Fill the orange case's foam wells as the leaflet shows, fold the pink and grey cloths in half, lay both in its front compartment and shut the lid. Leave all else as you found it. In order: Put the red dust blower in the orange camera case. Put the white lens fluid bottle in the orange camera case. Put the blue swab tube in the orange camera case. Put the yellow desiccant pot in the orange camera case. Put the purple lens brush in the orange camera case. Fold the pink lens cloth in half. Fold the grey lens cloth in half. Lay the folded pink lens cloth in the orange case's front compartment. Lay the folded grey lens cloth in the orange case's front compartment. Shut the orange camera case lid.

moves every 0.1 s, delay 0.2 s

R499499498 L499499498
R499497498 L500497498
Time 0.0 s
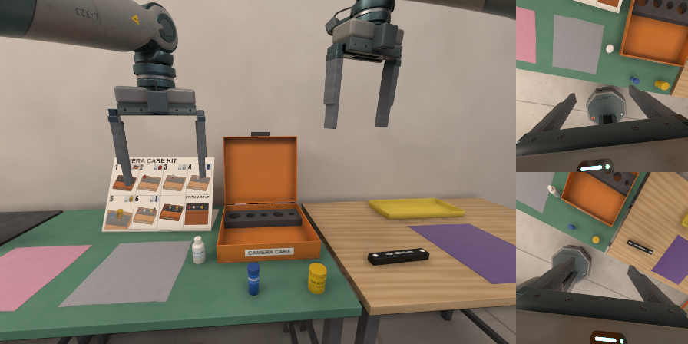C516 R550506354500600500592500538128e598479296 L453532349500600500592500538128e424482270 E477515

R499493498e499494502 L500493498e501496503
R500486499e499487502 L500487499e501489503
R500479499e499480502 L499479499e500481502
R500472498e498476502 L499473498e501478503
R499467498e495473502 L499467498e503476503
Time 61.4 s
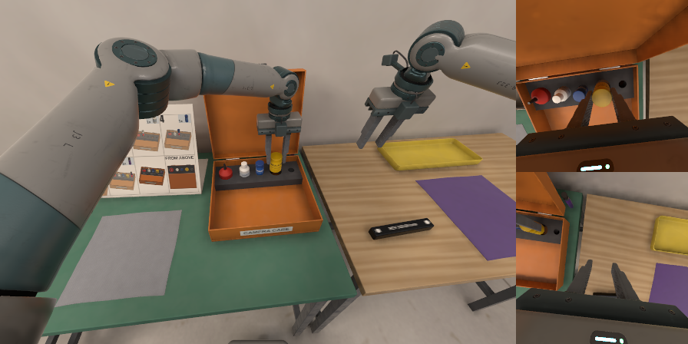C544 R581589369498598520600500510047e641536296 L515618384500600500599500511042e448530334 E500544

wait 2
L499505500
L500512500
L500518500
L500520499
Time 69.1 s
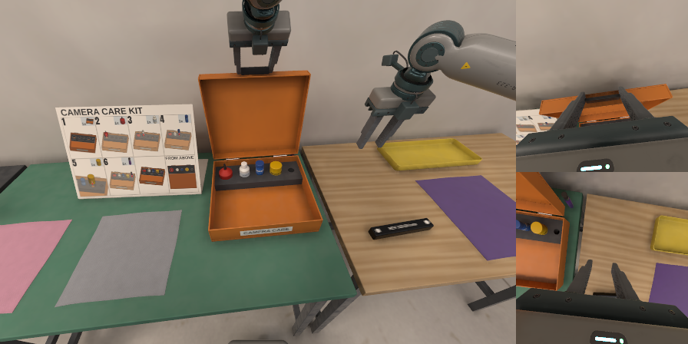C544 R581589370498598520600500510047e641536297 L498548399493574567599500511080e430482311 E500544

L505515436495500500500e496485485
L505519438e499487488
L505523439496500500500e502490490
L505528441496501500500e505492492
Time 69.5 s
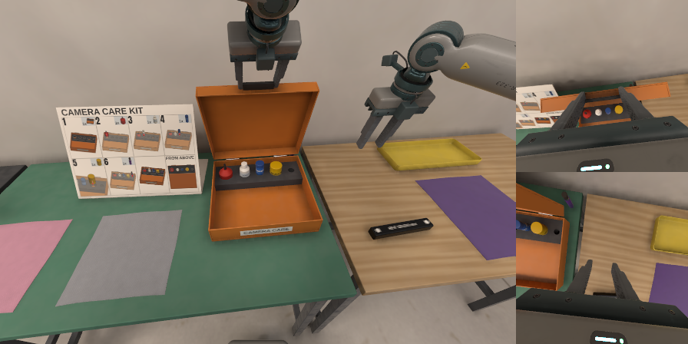C544 R581589370498598520600500510047e641536297 L500551377493576565599500511080e428475304 E500544

L505531443496501500500e509494495
L505535446e513497498
L504536450497500500500e517499501
L503531459497500500500
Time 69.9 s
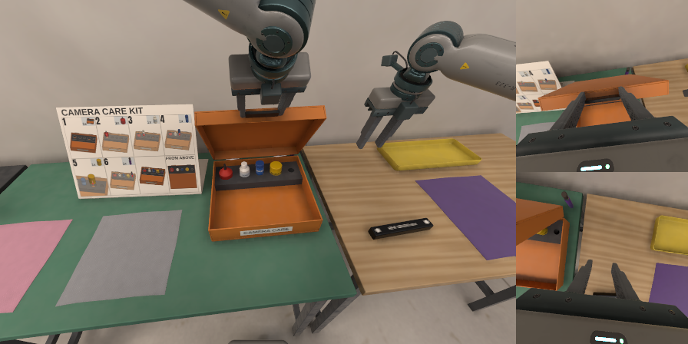C544 R581589370498598520600500510047e641536297 L502561357494578563599500510080e431472301 E500544

L502525469
L501516482
hold
hold
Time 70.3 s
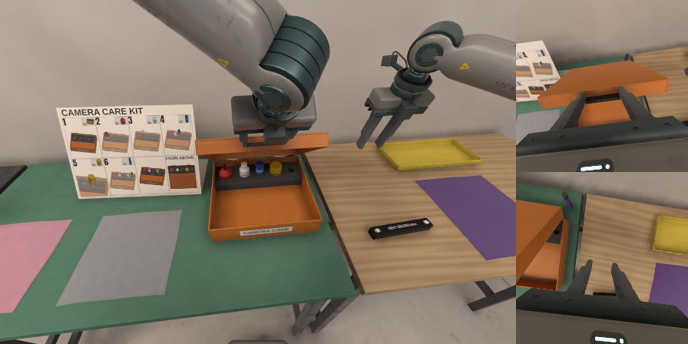C544 R581589370498598520600500510047e641536297 L503570346494578562599500510080e436471301 E500544

L499501499
hold
R497499501
R489499510
R478499521
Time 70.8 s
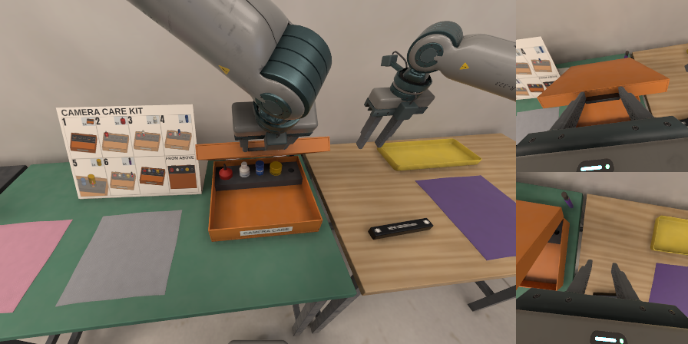C544 R581589370498598520600500510047e641536297 L503571345494579561599500510080e436471301 E500544

R466500534
R458501543
R454504547
R453507549
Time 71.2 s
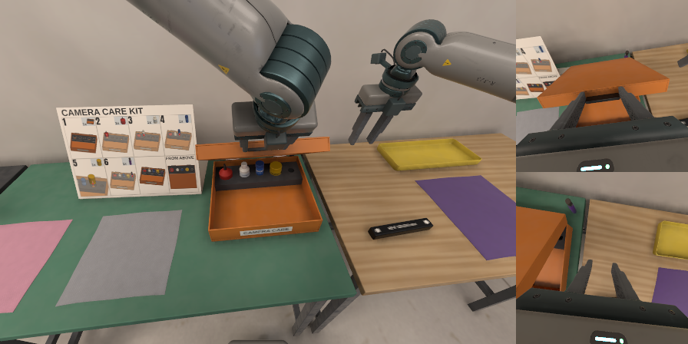C544 R573589378498598519600500510047e631535307 L503571345494579561599500510080e436471301 E500544

R454513548
R455519547
R456526545
R458532543
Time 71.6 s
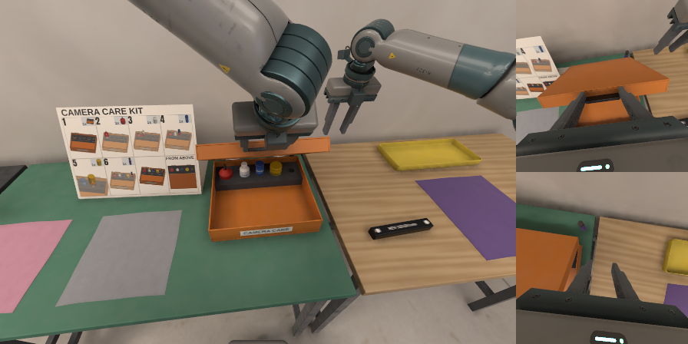C544 R558593395498598519600500510047e613537321 L504571345494579561599500510080e436471301 E500544

R460536541
R463538539
R469532532
R477525524
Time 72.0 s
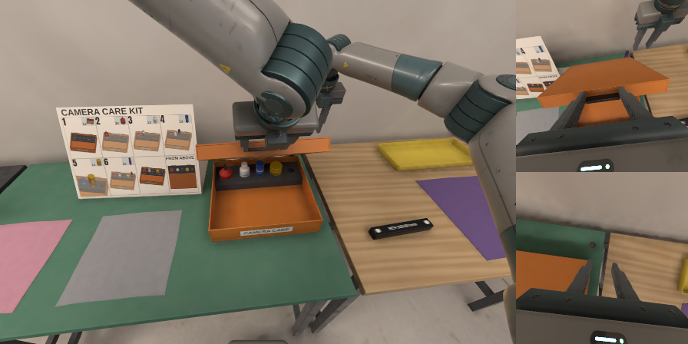C544 R543604410498598518600500510047e593543331 L504571344494579561599500510080e436471301 E500544

R487514514
R494506506
hold
hold
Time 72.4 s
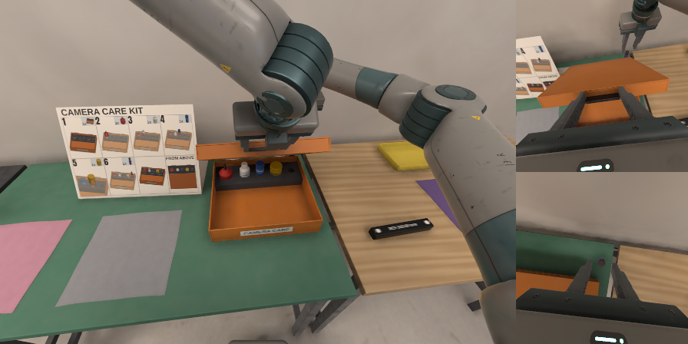C544 R536613418498598519600500510047e584547334 L504571344494579561599500510080e436471301 E500544

hold
hold
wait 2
R500499500
hold
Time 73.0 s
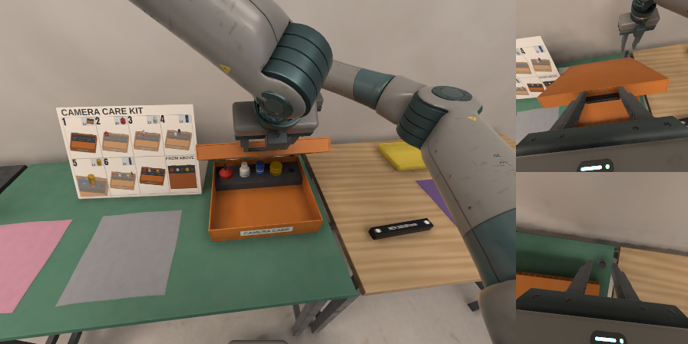C544 R536613419498598520600500510047e584547334 L504571344494579561599500510080e436471301 E500544

hold
hold
R500509499
R500521499
R501532499
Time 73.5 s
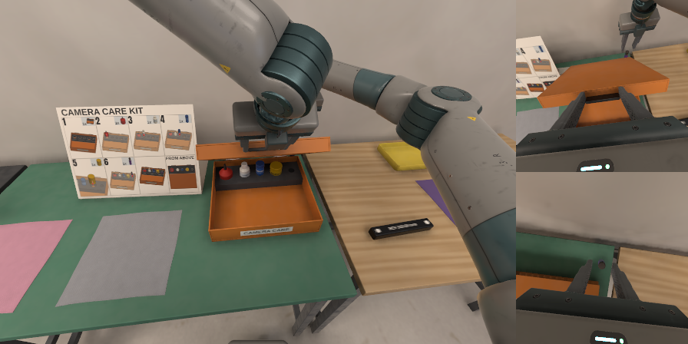C544 R536613419498598520600500510047e584548334 L504571344494579561599500510080e436471301 E500544

R501536500
R501532500
R500527500
R499516500
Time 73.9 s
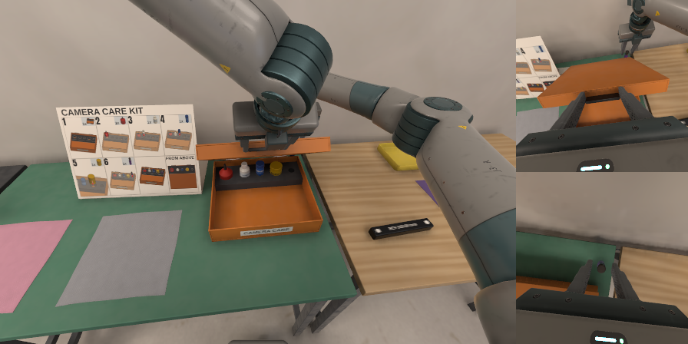C544 R536625419498598519600500510047e583554334 L504571344494579561599500510080e436471301 E500544

hold
hold
R500498499501500500466
hold
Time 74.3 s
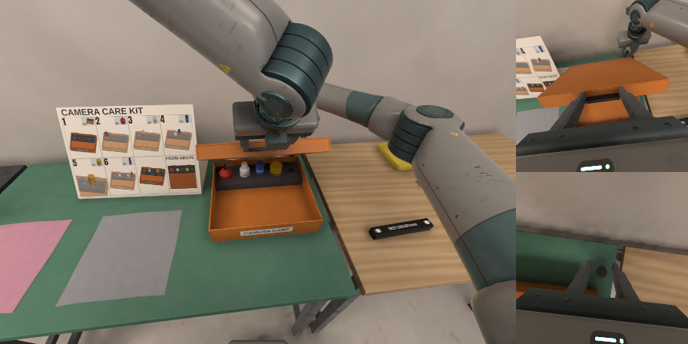C544 R536630419498598520600500510047e583557334 L504571344494579561599500510080e436471301 E500544

hold
R499499499
hold
hold
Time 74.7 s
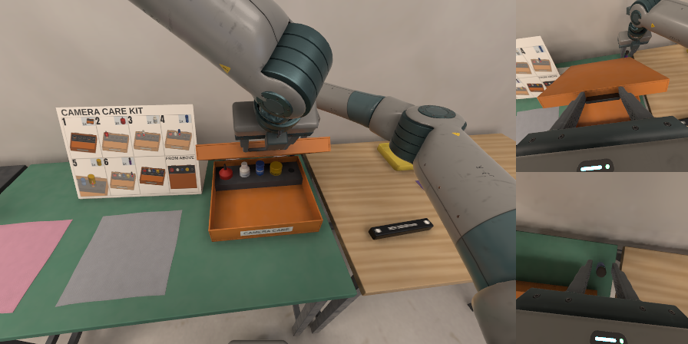C544 R537630420498598520600500510021e584557334 L504571344494579561599500510080e436471301 E500544

hold
hold
R499485499500500500504
R499470499
R500451499
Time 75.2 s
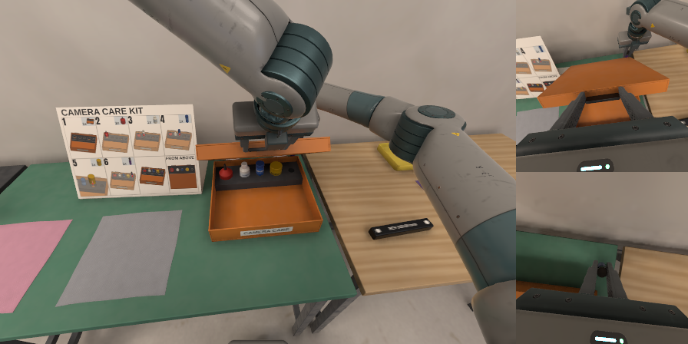C544 R536629419498598520600500510020e584556334 L504571344494579561599500510080e436471301 E500544

R501442496
R508440488
R517447477e528468490
R530463465
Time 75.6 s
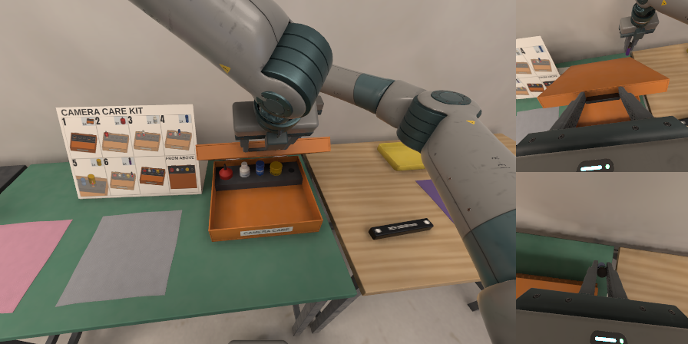C544 R537611418498598521600500510020e586546334 L504571344494579561599500510080e436471301 E500544

R538478456 L499499502
R542489450 L498492510
R543492448 L497484520
R543493448 L496475533501500500500
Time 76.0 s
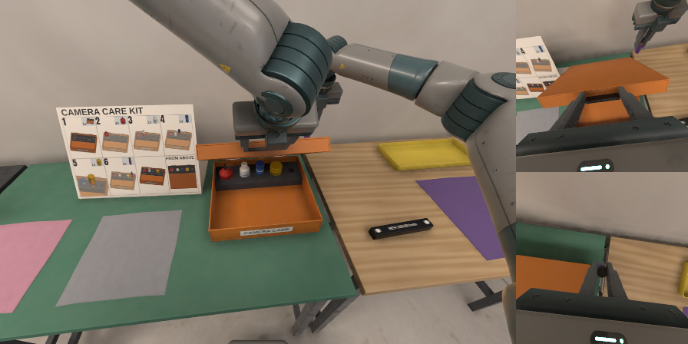C544 R549600405498598522600500510020e605539326 L503570345494579561600500510080e436471301 E500544

R543493448 L495469543502499500500e486503502
R543494449 L494468550e488504503
R541494451 L493469554503499500500e491506506
R535495458 L493473556503500500500e493510510
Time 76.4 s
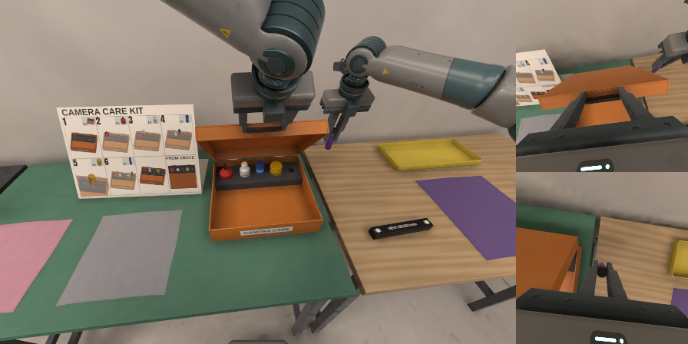C544 R564598388498598521600500510020e625539313 L502560358494579561599500510080e431472302 E500544

R526496468 L493476558e496513513
R515498481 L493481559503499500500e500515516
L492485561503499500500e504517518
L492489562504499500500e507519519
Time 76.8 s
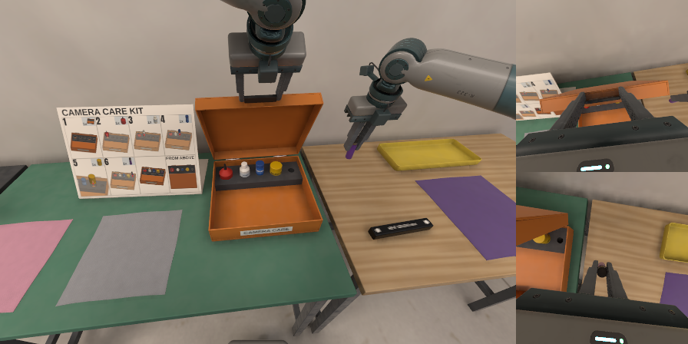C544 R574597376498598521600500510020e636539303 L500551377494578562600500509080e428476305 E500544

R499500499 L492494562e509522521
L492498560503499500500e511524522
L493502557503500500500e513525523
L494504548
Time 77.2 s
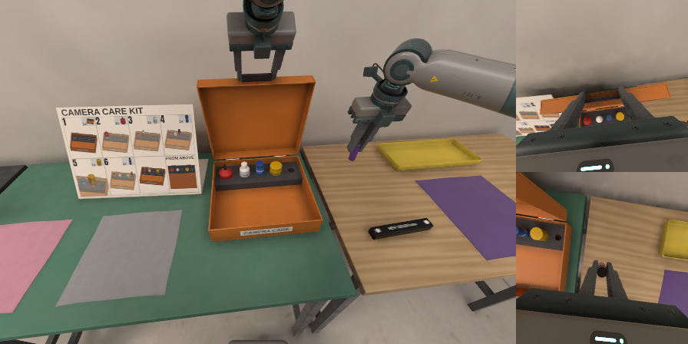C544 R575597375498598520600500510020e637539303 L498548398494577564599500510080e430482311 E500544

L495504536
L497503520502500500500
L498501508
hold
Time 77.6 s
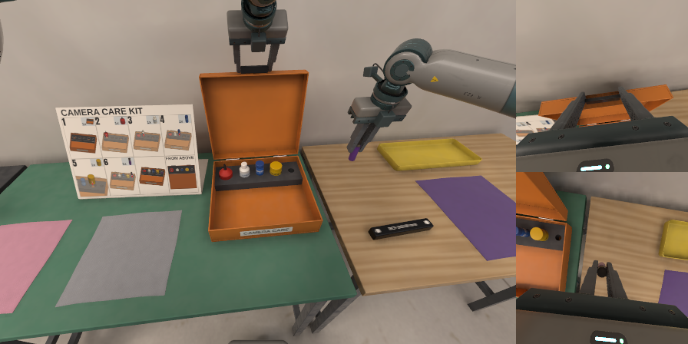C544 R575597375498598520600500510020e637539302 L497549412493575566599500510080e433488316 E500544

hold
hold
R488500503 L499500499500500500520
R476501506 L499498498
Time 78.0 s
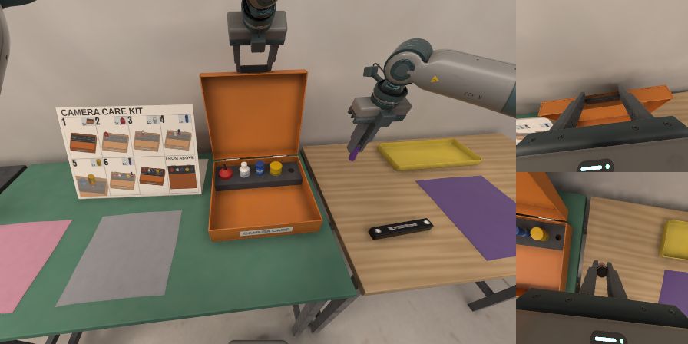C544 R575597375498598520600500510020e637539302 L497549413493575566600500510080e433488316 E500544

R460502511 L500489490
R451503514 L499478479
R444504515 L495470464499500500500
R442504515 L489471453497500499500
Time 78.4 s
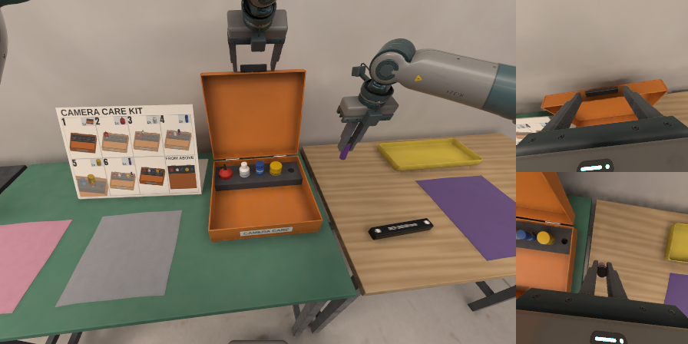C544 R564598378498598520600500510020e629538309 L497546410493575566599500510100e432486314 E500544

R442504515e454500532 L477487448494500499500
R442506516e452499530 L466507449491500499500
R446513515 L458522451489499499500e455498486
R452522513 L455528452488499499500e453502487
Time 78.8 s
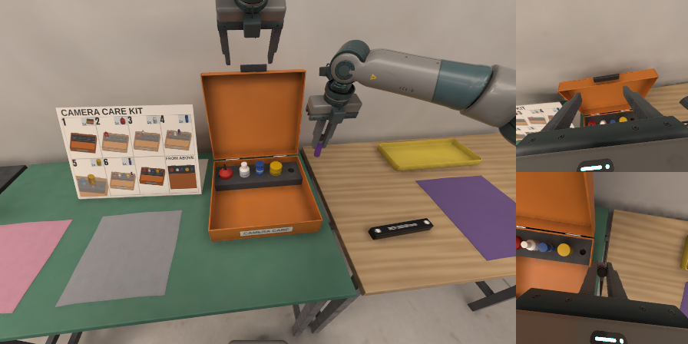C544 R544600384498598520600500510020e613538321 L491541394494578562600500510100e422479307 E500544

R468533508 L455529452488500499500e453505487
R483538504 L456528451488500499500e452508487
R494536501 L456528451488500499500e452511487
R499529500 L456528451488500499500e453513487
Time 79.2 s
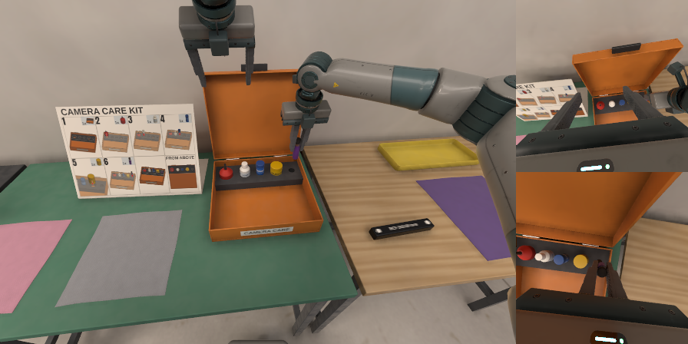C544 R531610388499598520600499510020e603542327 L476550377495586552600500510100e405479301 E500544

R500517499 L455529452487500499500e453515486
L455529452487500499500e454517484
R500501498 L455529452488499499500
L456528451488499499500
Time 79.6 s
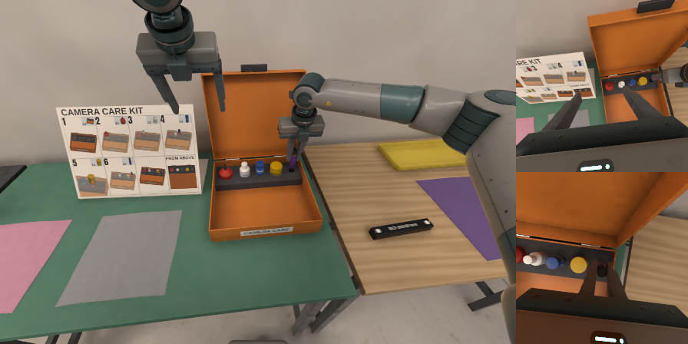C544 R531618388498598520600500510020e603547327 L460561361497592539600500510100e388484295 E500544

L456528451488500499500
L456528452488500499500e457524478
L456528452488500499500
L456527452488500500500
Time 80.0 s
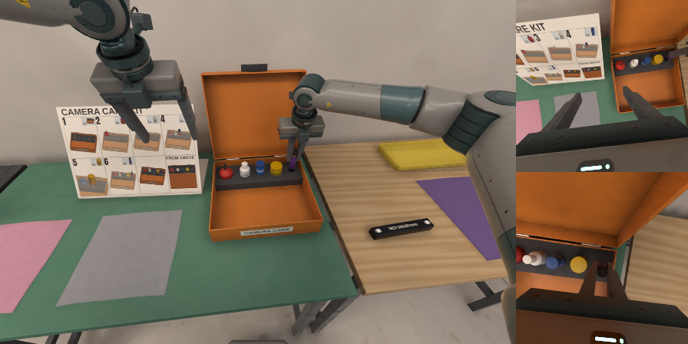C544 R531618388498598520600500510020e603547328 L445570345498596527600499510100e372491287 E500544

L456527451488500500500
L457526451488500499500
L457526452488500499500e461544472
L459525454489500499500e463547471
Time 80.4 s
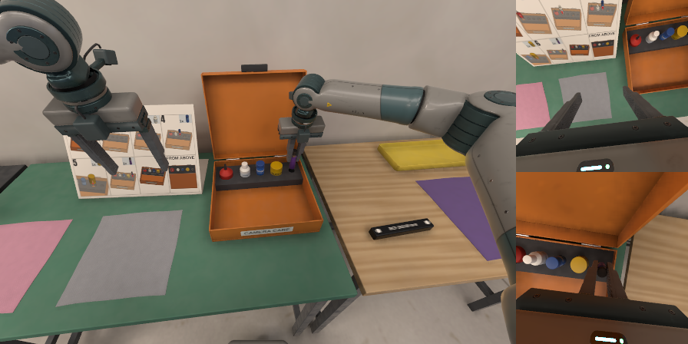C544 R531618388498598520600500510020e603547328 L429580328499599514600499510100e357503277 E500544

L465522461490500500500e471539475
L474516470492500500500
L485509482
hold
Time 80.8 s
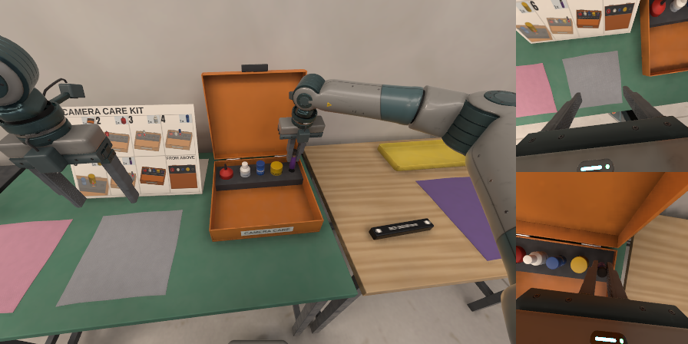C544 R531618388498598520600500510020e604547328 L417588314501600502600499510100e345517267 E500544

hold
hold
hold
hold
